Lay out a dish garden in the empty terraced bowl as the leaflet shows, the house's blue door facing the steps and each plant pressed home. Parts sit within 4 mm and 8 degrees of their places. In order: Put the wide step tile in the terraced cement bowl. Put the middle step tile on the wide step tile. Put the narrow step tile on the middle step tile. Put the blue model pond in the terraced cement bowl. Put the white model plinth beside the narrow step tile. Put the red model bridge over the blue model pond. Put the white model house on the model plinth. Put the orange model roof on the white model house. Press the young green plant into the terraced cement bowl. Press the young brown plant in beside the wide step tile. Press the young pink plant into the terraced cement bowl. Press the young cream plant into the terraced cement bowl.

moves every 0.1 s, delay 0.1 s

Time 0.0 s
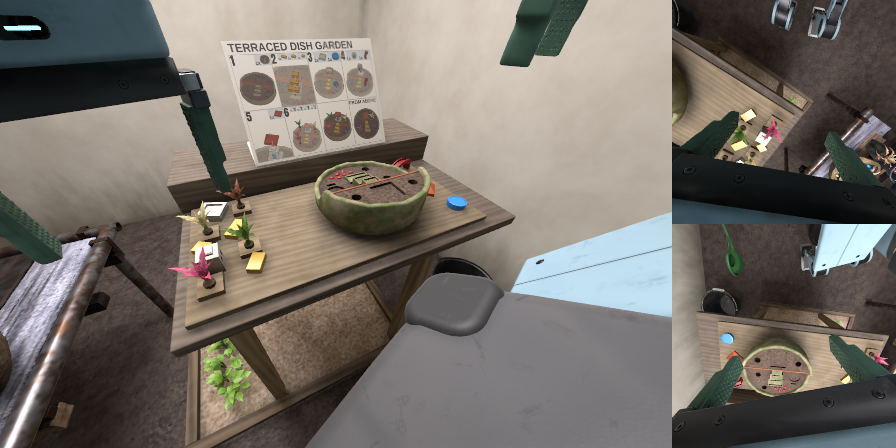C542 R547506317499600500429500430110e610480282 L462529286500600501429500429110e421500226 E456542

hold
B501498497
B504494488
B509488477
B513481465
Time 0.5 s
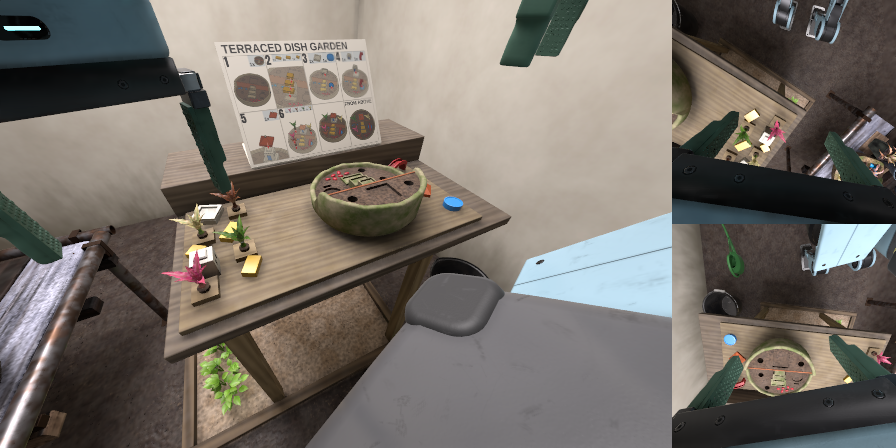C542 R547506317499600500429500430110e609481283 L462529286500600501429500429110e421500225 E456542

B517475456
B519470448
B521467441
B522465437
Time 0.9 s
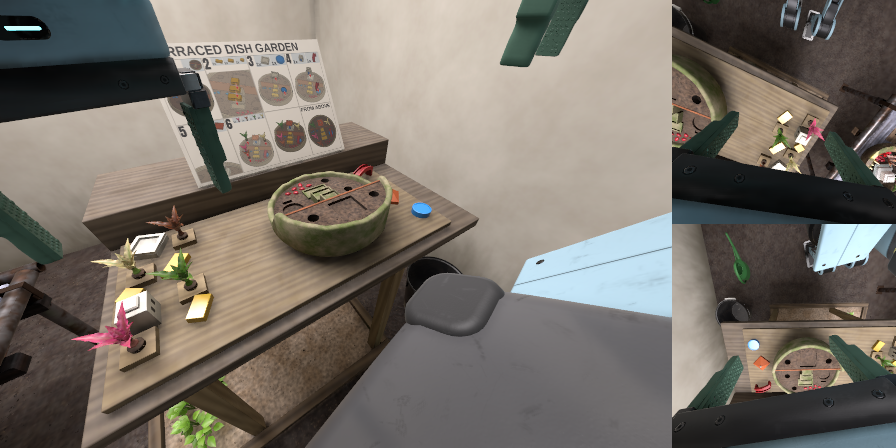C542 R547506317499600500429500430110e608480282 L462529286500600501429500429110e420500222 E456542

B523464435
B522464436
B521466438
B520469443
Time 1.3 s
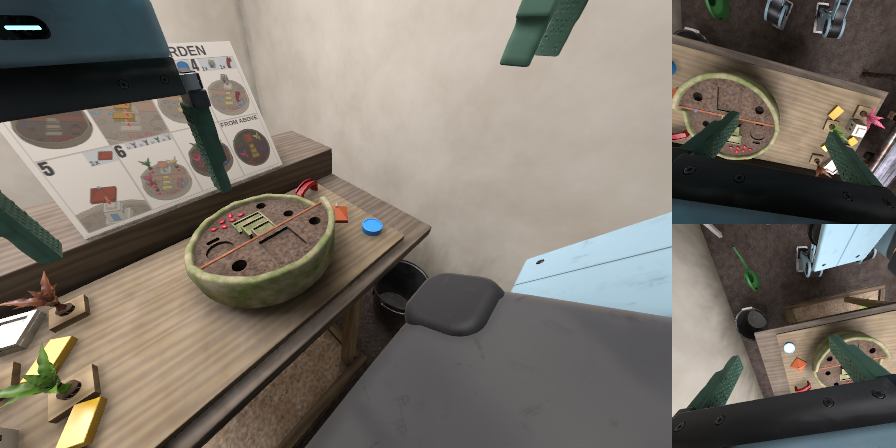C542 R547506317499600500429500430110e608480282 L462529286500600501429500429110e420499221 E456542

B518472450
B515477458
B512483468
B508489478
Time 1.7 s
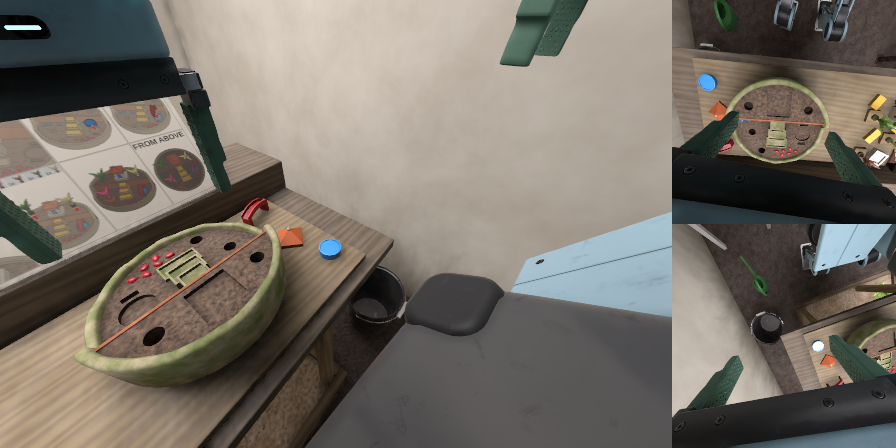C542 R547506317499600500429499430110e609480282 L462529286499600500429500429110e421499223 E456542

B504495490
hold
hold
hold
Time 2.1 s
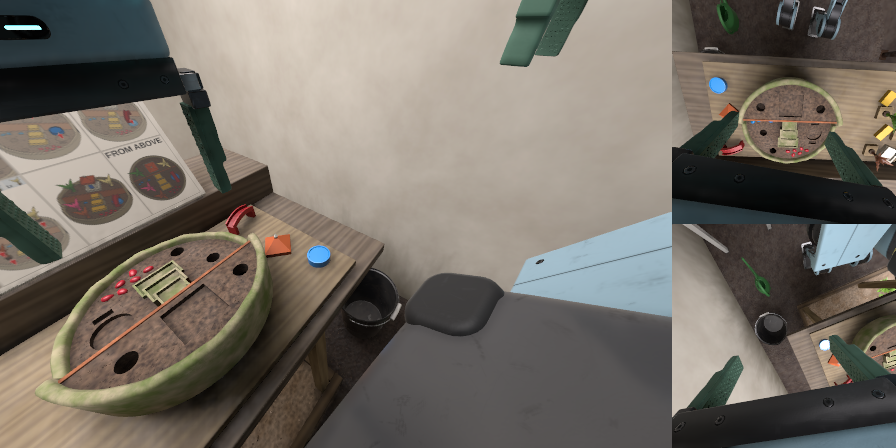C542 R547506317499600500429500430110e610481282 L462529286499600501429500429110e421500226 E456542

hold
hold
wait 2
E500496
E500481
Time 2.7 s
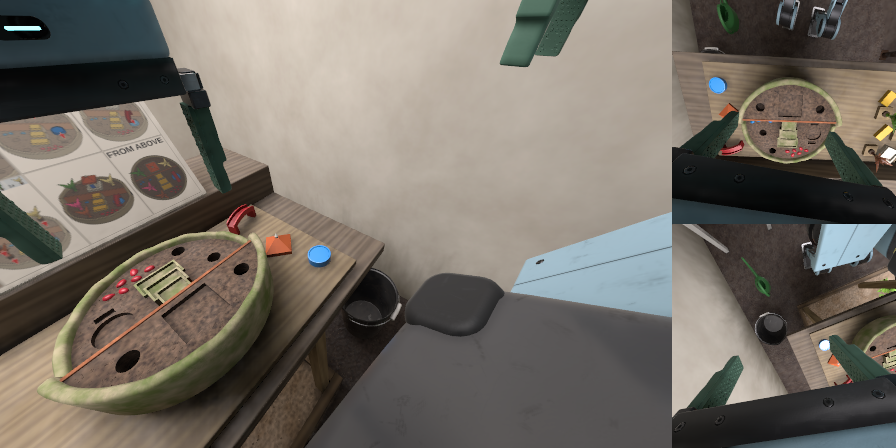C542 R547506317499600500429500430110e610480282 L462529286500600501429500429110e421500226 E456542

E500456
E500426
E530427
E579451
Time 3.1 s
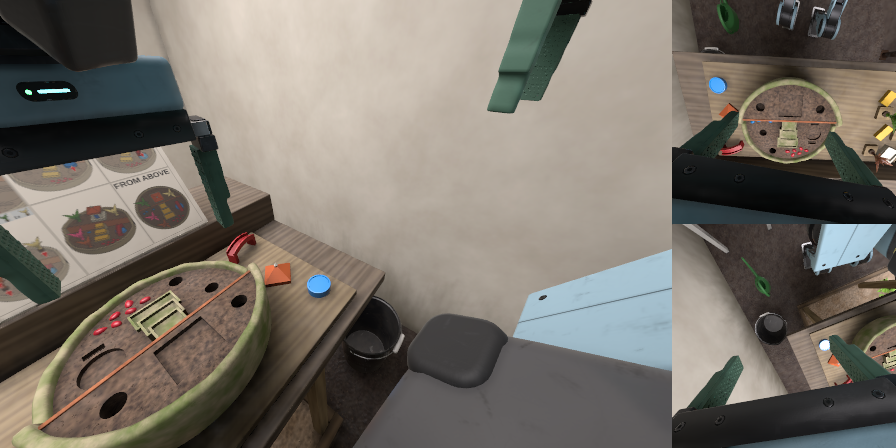C533 R547509316499600500429500430110e610484281 L462533285500600501429500429110e421503225 E456533

E625477
E652492
E661498
E643514
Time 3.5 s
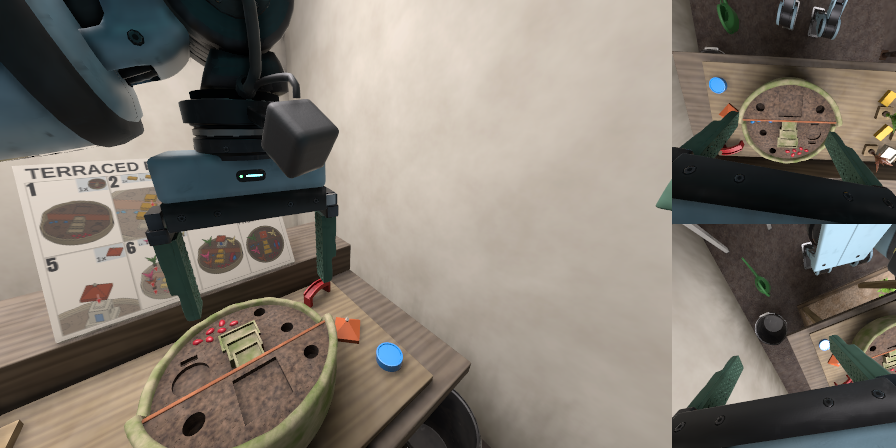C523 R584513281500600500403500474110e622488219 L495536296500600501404500474110e430507264 E485523

E592554
E545581
E515586
E504566
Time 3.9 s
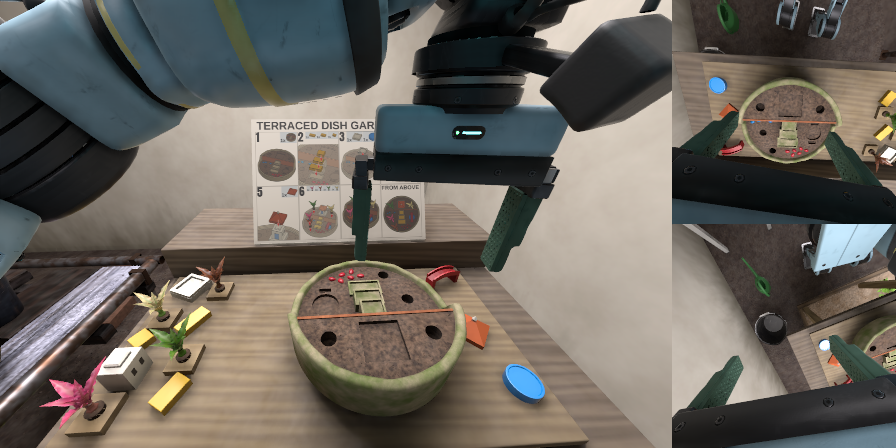C533 R599509246500600501401500513110e609484174 L522533294500600501401500513110e450503290 E508533

E501539
hold
hold
hold
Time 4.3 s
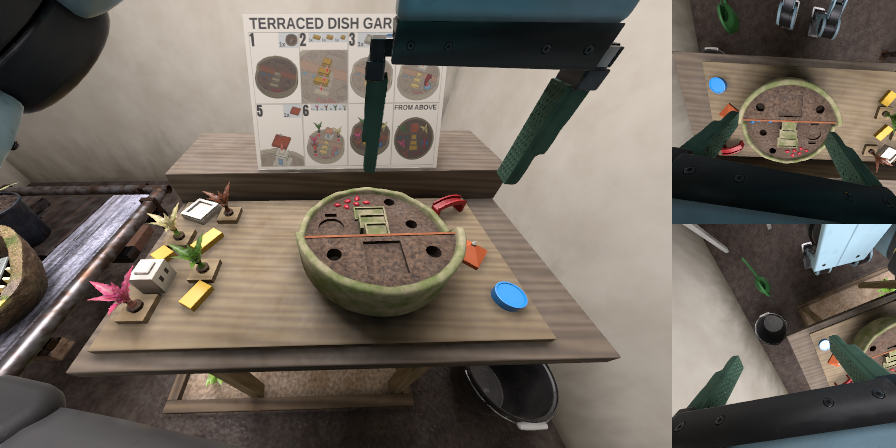C546 R599504246500600501401500515110e608479174 L523528296500600501401500515110e451498293 E509546

hold
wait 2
L494502502500498500500
L485504505500495500500
L473506511500490500500
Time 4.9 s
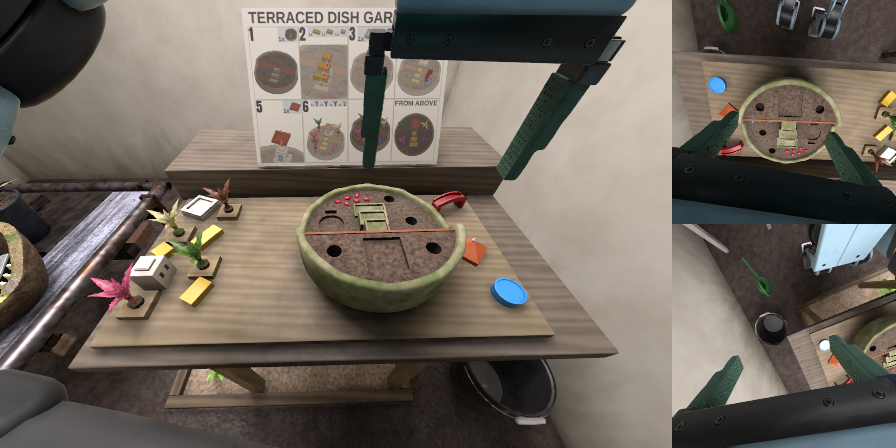C546 R599504246500600501401500515110e608479175 L522528296500600501401500514110e450498293 E509546

L463509514500486500500
L456511516500484500500
L453513518499483500500e453506502
L452513518499482500500e453507499
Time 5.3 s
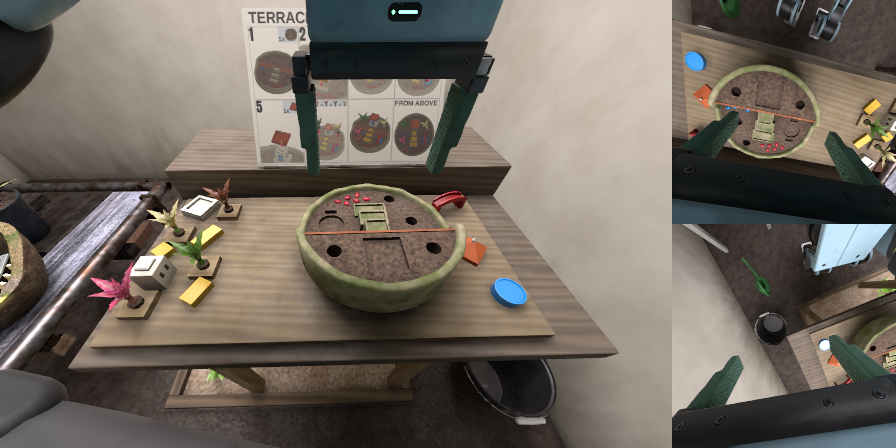C546 R599504246500600501401500515110e608479174 L507532302500600501400500495110e434501296 E509546

L452512517500482500460
L453513517500482501460
L453514518500482501460
L453515518500483500470
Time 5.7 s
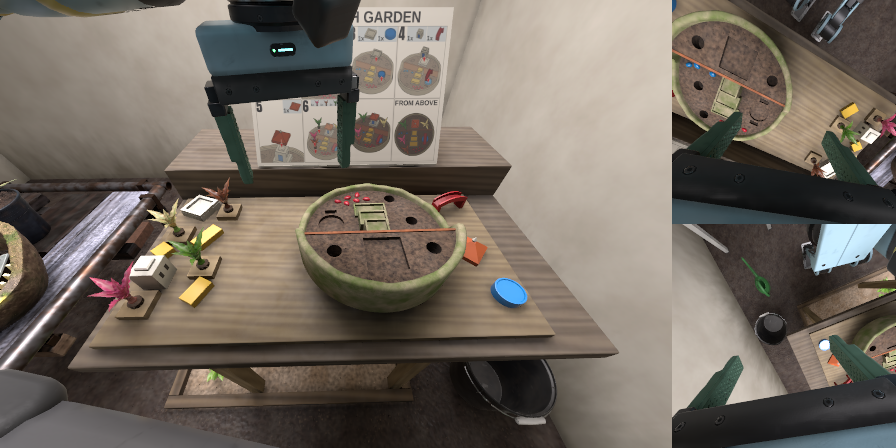C546 R599504246500600501401500515110e608479174 L484538310500600501407501464087e410507294 E509546

L453515517500483500500e461511488
L453515517500482501500
L453515517500482501500
L454517517500483500500
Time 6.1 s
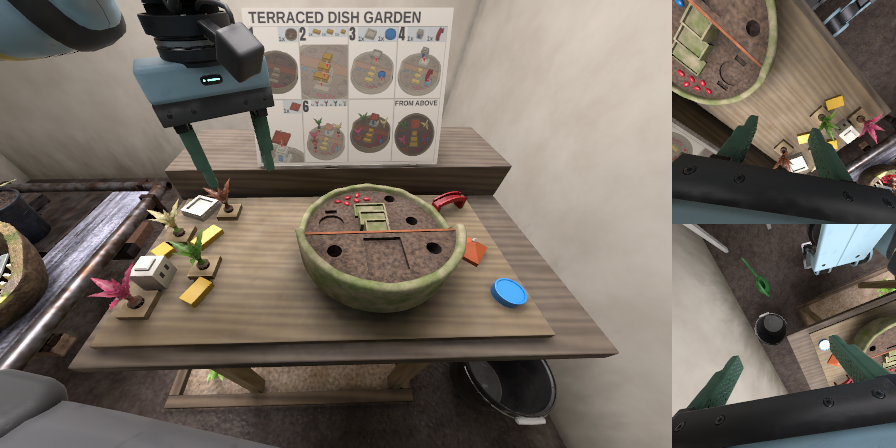C546 R599504246500600501401500515110e608479174 L465544316500600501417501444065e397511290 E509546

L454518517500483500500
L456520516500483501500e474512484
L459521515500483501500
L467520513500486500500
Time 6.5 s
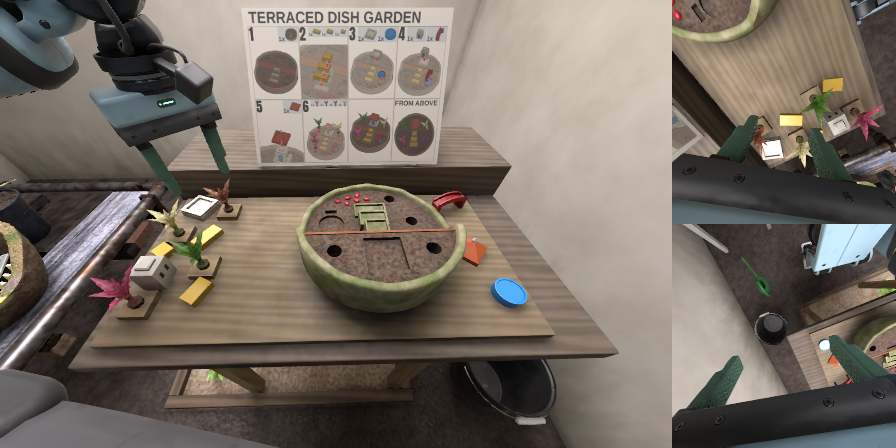C546 R599504246500600501401500515110e608479174 L445552323500600500435500424065e384518283 E509546

L476518509500489500500
L486514505500493501500
L493510502500496501500
L498506501500498500500
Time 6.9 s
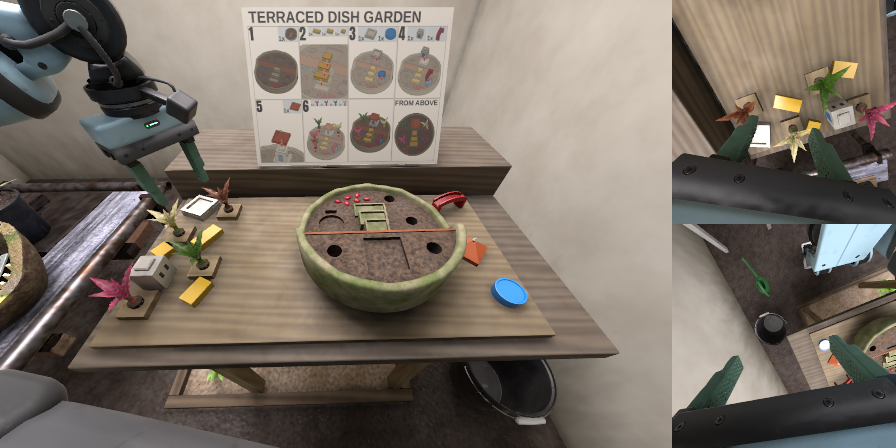C546 R599504246500600501401500515110e608479174 L434560327500600500449500414065e378523279 E509546

hold
hold
hold
L500507499500500500505
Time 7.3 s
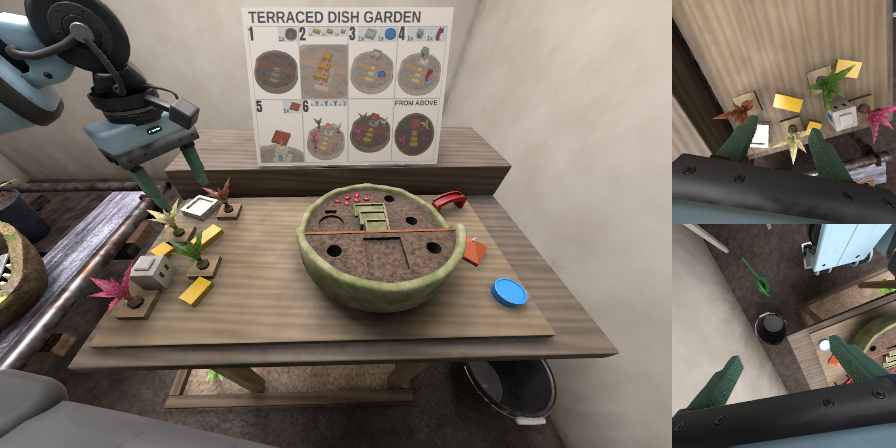C546 R599504246500600501401500515110e608479174 L434562328500600500451500413065e377523279 E509546

L500517498
L499531496
L499542495
L500545496e494515497
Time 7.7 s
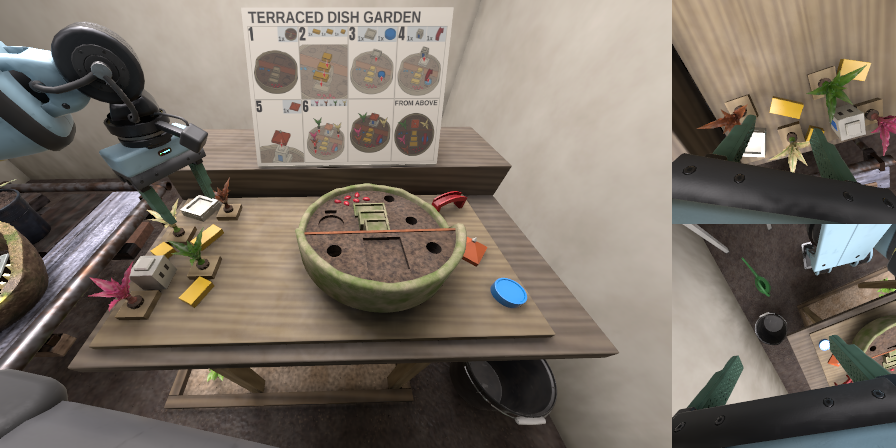C546 R599504246500600501401500515110e608479175 L434574326500600500450500413070e375529278 E509546

L500540498e496511498
L500528499e497507499
L500517500
L500508500
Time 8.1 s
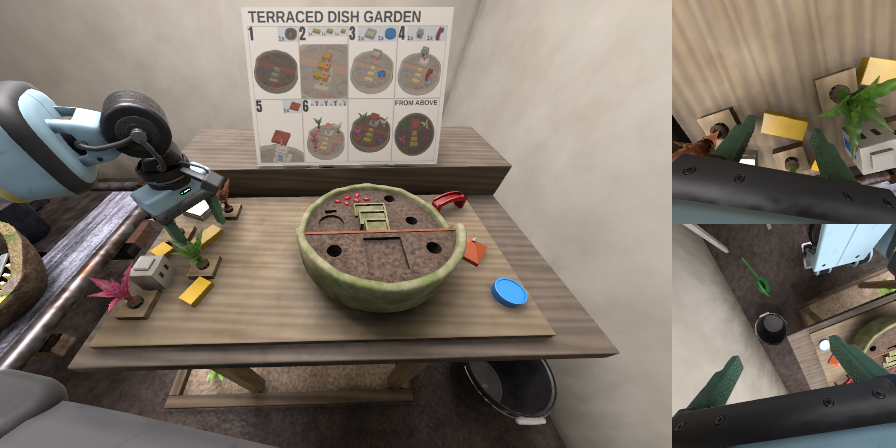C546 R599504246500600501401500515110e608479174 L434586326500600500451500413070e374532278 E509546

L500504500
hold
hold
L500499500501500500477
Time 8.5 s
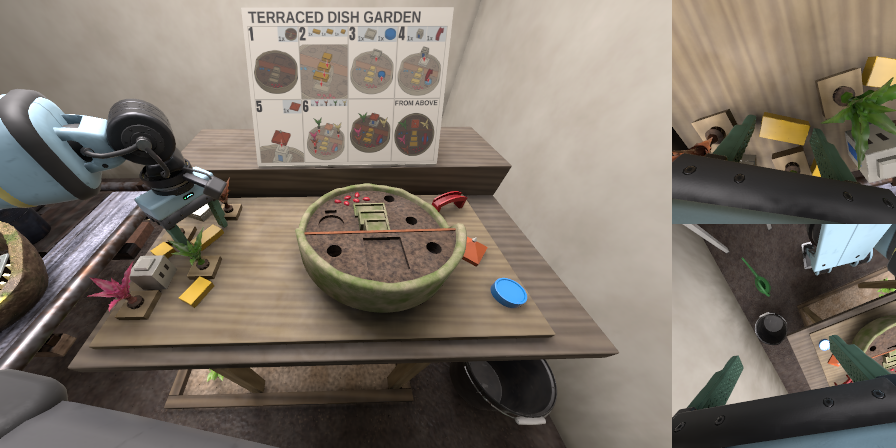C546 R599504246500600501401500515110e608479174 L434588326500600500451500413070e374533278 E509546

hold
hold
hold
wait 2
L500493500
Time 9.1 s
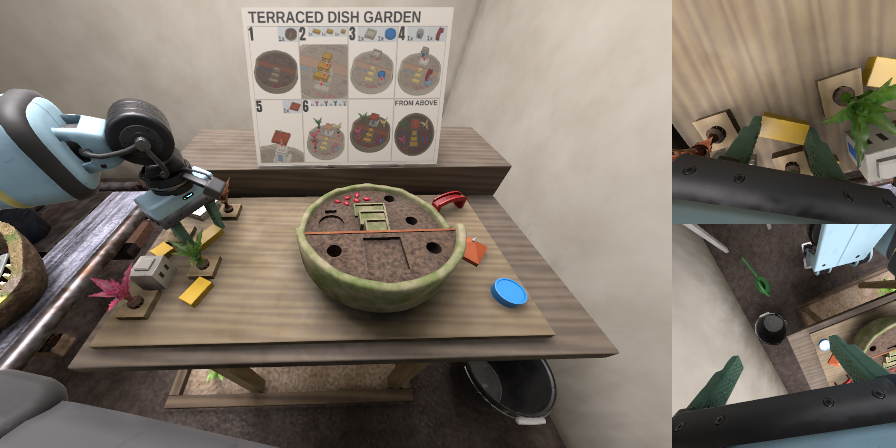C546 R599504246500600501401500515110e608479174 L434588326500600501451501413055e374533278 E509546

L501483500500501500500
L503469500500504500500
L506458501499507500500
L518455502499511500500
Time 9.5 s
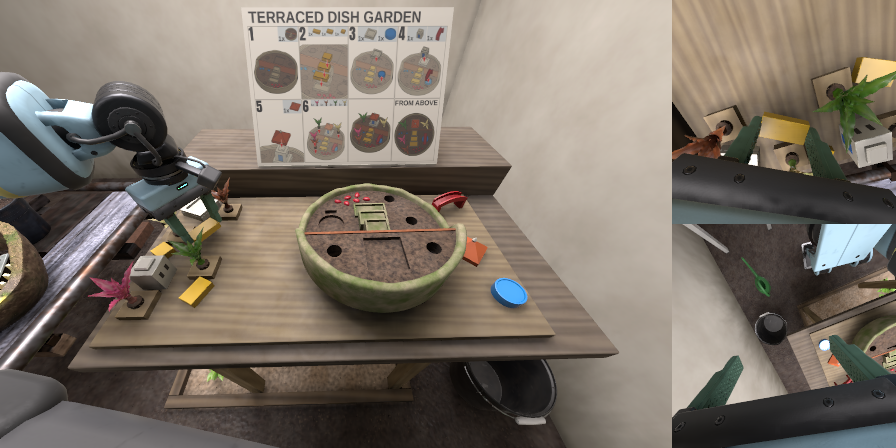C546 R599504246500600501401500515110e608479174 L434581326500600501448501414055e374530278 E509546

L530460503500515500500e525479519
L541469504500516501500e531478522
L548477505500516500500
L551484505500516500500
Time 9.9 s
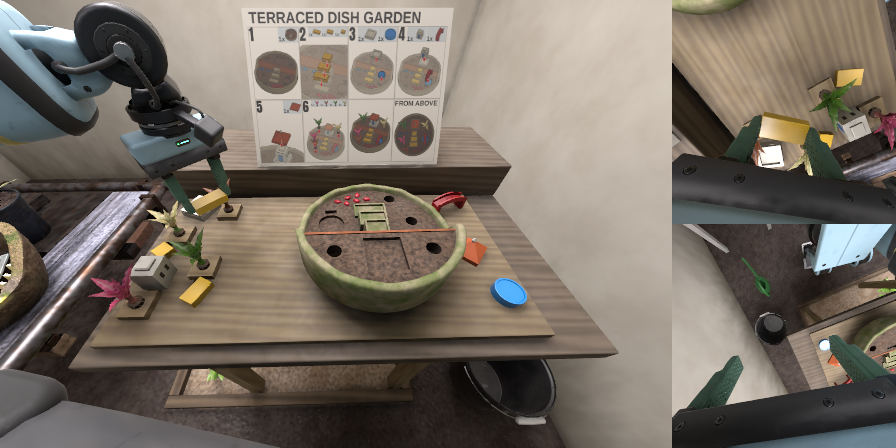C546 R599504246500600501401500515110e608479175 L446564327500600500432500427055e384522285 E509546

L552490506500516500500
L553494505500516499500
L554497505500516499500e545493518
L554500506500515500500e547493515
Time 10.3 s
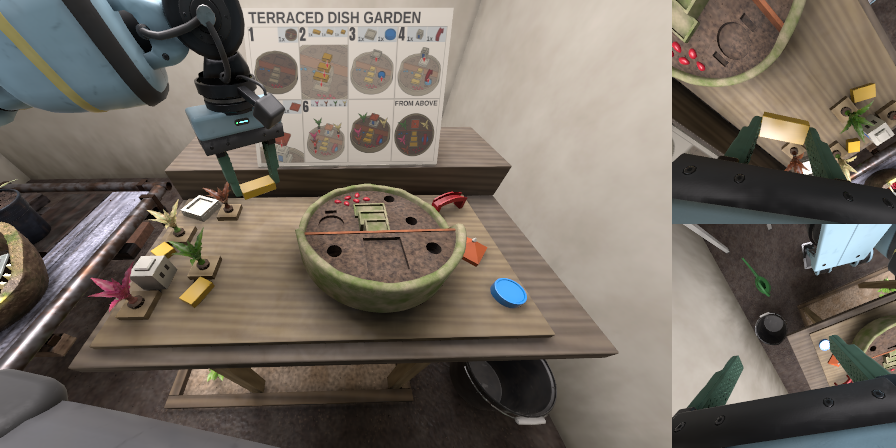C546 R599504246500600500401500515110e608479174 L468558330500600500416499445055e402518295 E509546

L553502506500515500500
L553505505500516499500
L553508505500516499500
L551512505501516500500
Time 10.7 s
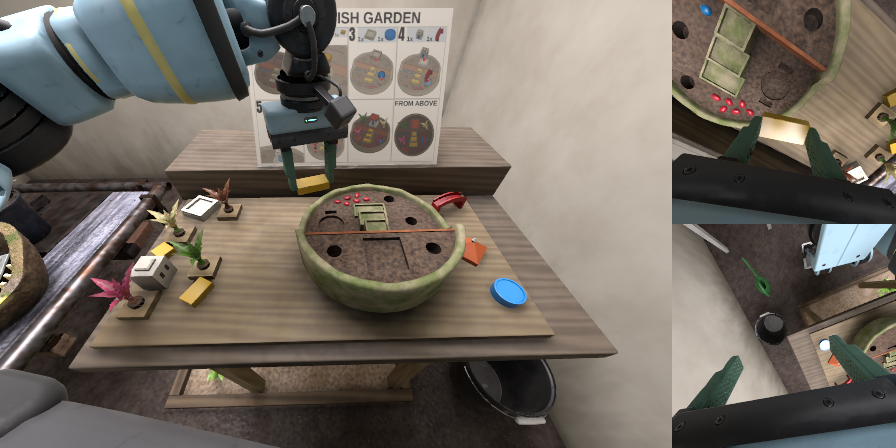C546 R599504246500600501401500515110e608479175 L492559333500600499406499467055e424517302 E509546

L548514505501515500500
L539516504500512499500
L529517503500510499500
L516515502501507500500
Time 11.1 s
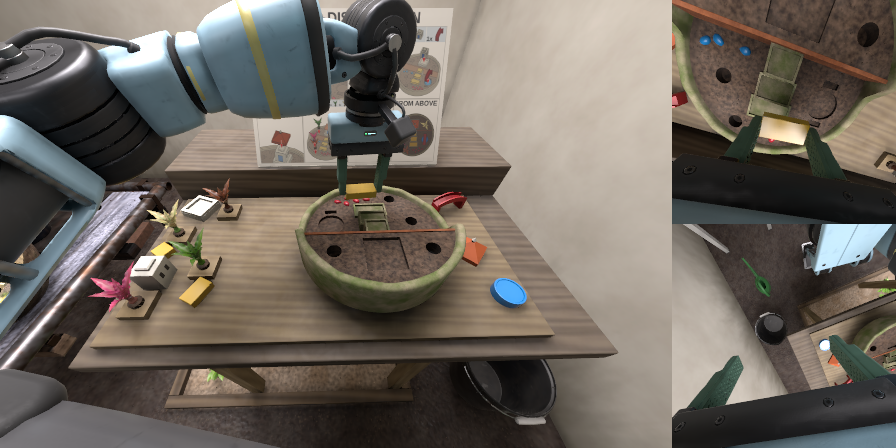C546 R599505246500600501401500515110e608479175 L512565335499600499401499488055e444521303 E509546

L507511501501504500500
L502506500
hold
hold
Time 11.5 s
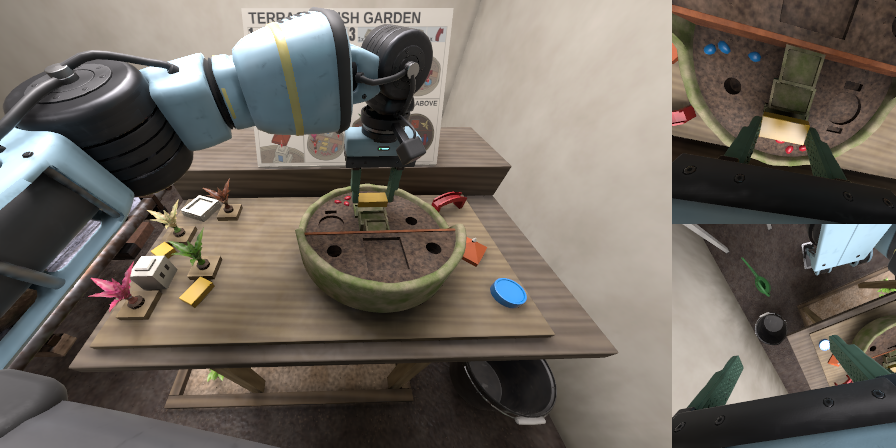C546 R599504246500600501401500515110e608479175 L517570335499600500400499495055e449524303 E509546

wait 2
L499504500500501500500
L499508500
L500508501
L500506501
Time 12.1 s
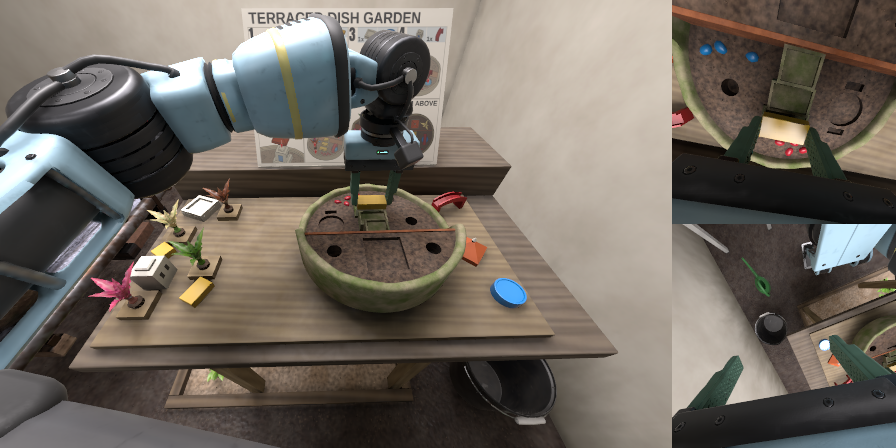C546 R599504246500600501401500515110e608479175 L517572335499600500400499496055e448525304 E509546

L500506500
L500506499
L500505500
L500503500
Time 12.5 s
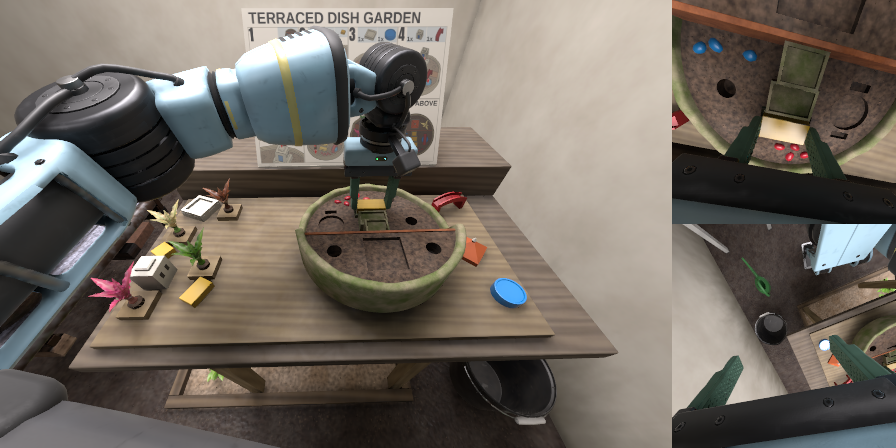C546 R599504246500600501401500515110e608479175 L517574335500600500400500496055e448526304 E509546

L500502500
hold
hold
L500500500500500500510
L500499500500500500509
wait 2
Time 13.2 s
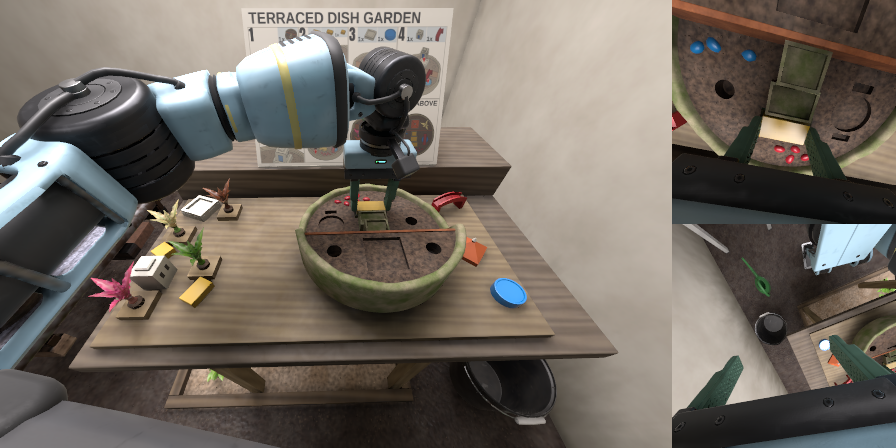C546 R599504246500600501401500515110e608479175 L517575335500600500400500496055e448526304 E509546

hold
hold
hold
L500499500
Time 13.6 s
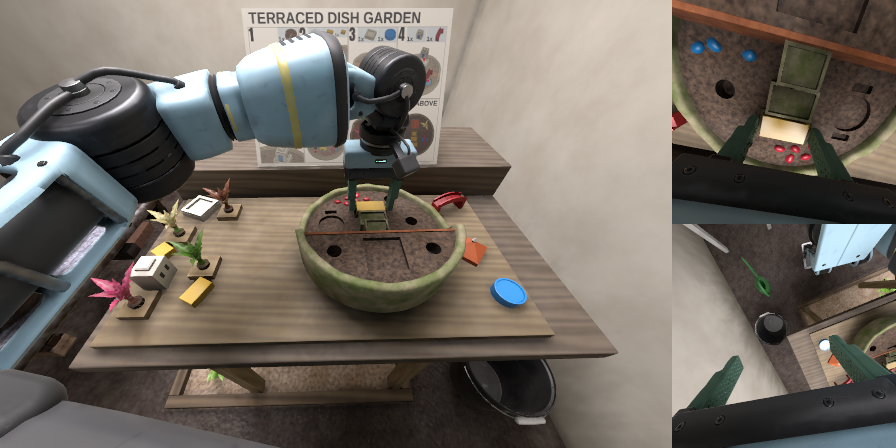C546 R599504246500600501401500515110e608479175 L517575335500600500400500496064e448526304 E509546

L499493500500499500500
Re499500500 L497485499500497500500e497488498
L488476493500491500500
L477471487500486500500
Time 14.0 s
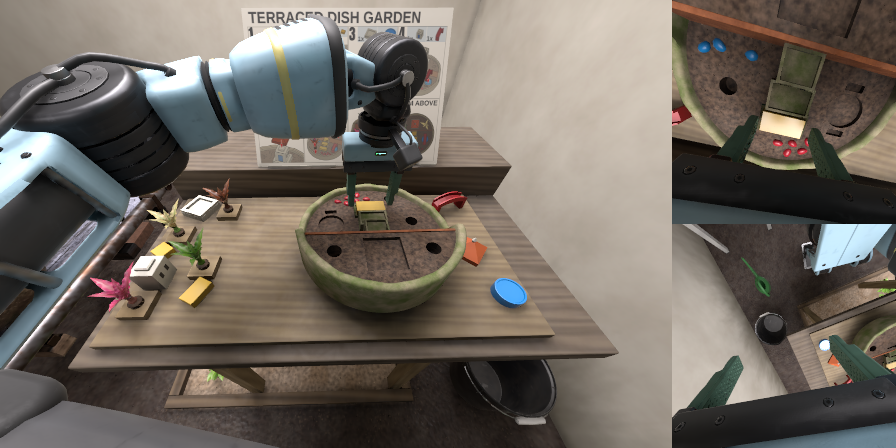C546 R599504246500600501401500515110e608479174 L516570335500600500400500492064e447524304 E509546

L465474482500483500500
L458481477500482500500
L454487475500481500500
L453491474499481500494
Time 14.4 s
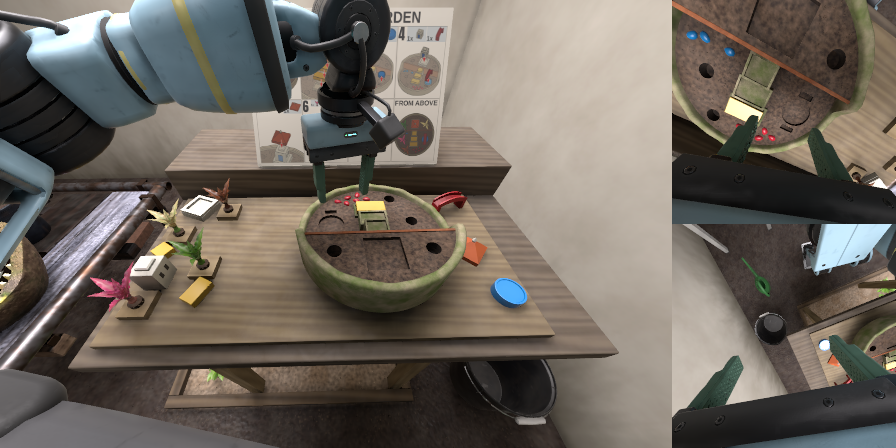C546 R599504246500600501401500515110e608479174 L500560326500600501406500467064e431517303 E509546

L453495474499481500500
L453498474499481501500e451495484
L453500474499481501500
L452502474499481500500
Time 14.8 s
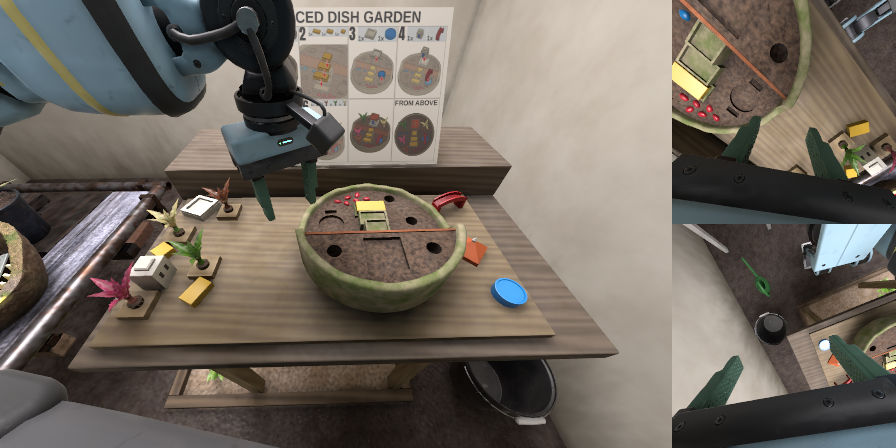C546 R599504246500600501401500515110e608479174 L480558314500600501419500442058e409515297 E509546

L452504474499481500500
L453506474499481500500
L454509475499482501500e456507470
L456512476500483501500
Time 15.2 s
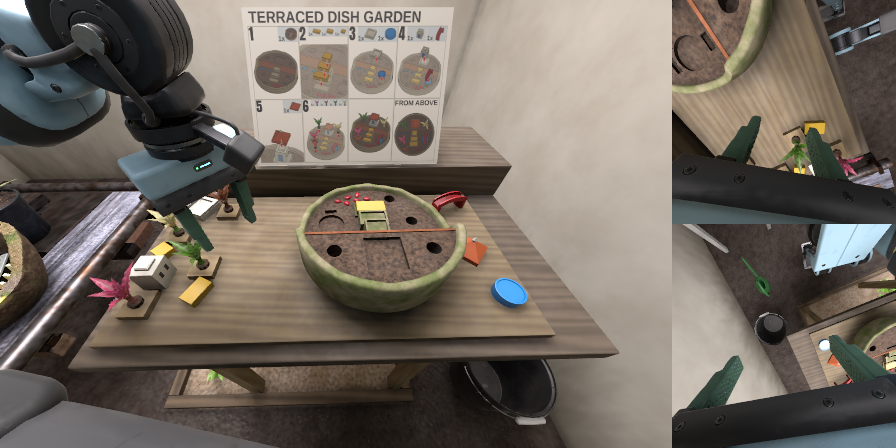C546 R599504246500600501401500515110e608479174 L460561303501600500439501421058e388517287 E509546

L464515480500485500500
L473516485499487500500
L484514491499491501500
L493511496500495501500
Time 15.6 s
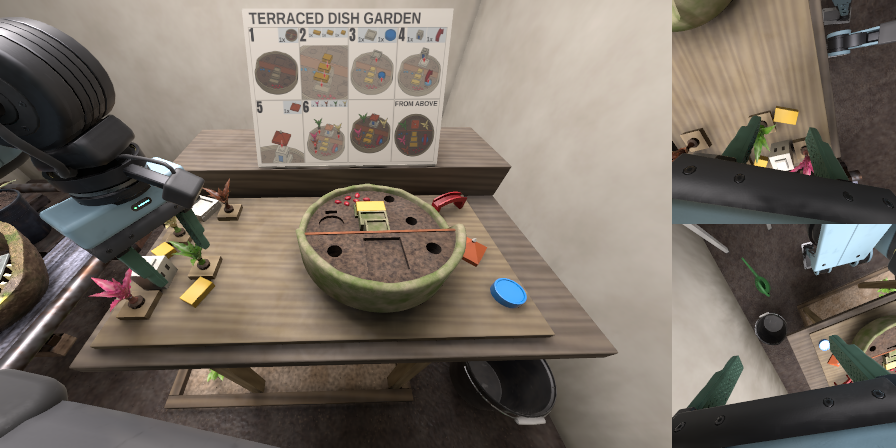C546 R599505246500600501401500515110e608479174 L445568294500600500458500409058e372524273 E509546

L498506499
hold
hold
L500505500
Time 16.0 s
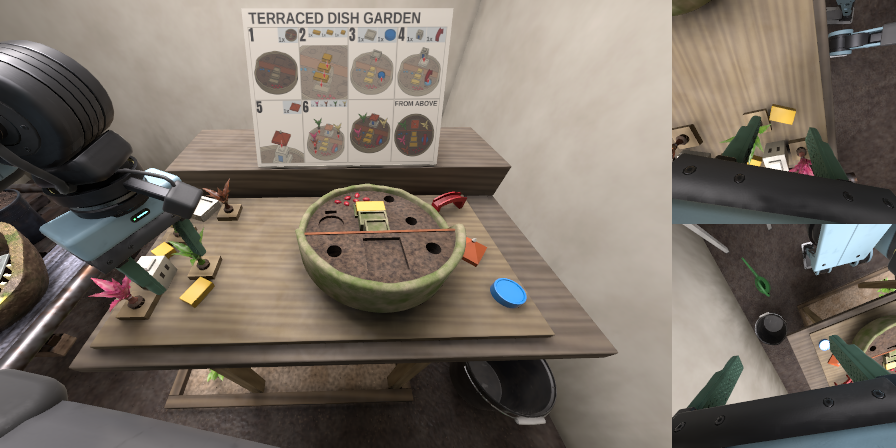C546 R599505246500600501401500515110e608479174 L444569294500600500459500409058e372525273 E509546

L501512500
L500523500499500500500
L500531500
L500532500
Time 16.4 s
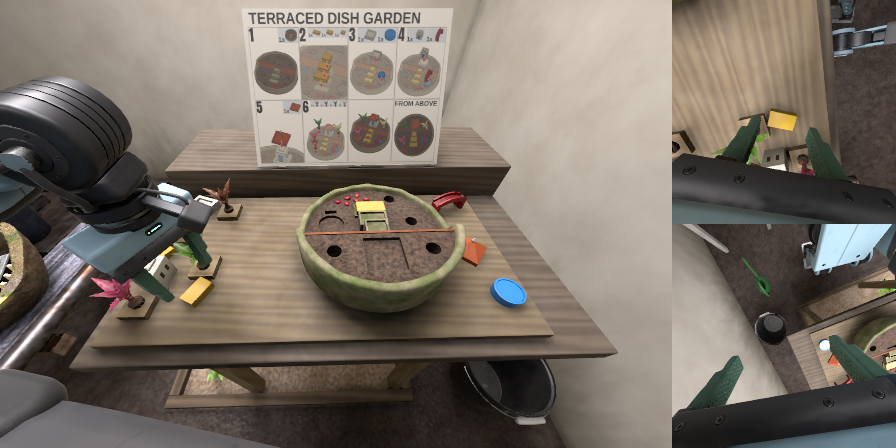C546 R599505246500600501401500515110e608479174 L445577294500600499459499409058e371527273 E509546

L500528500e498509500
L500520500e499504500
L500512500
L501506500
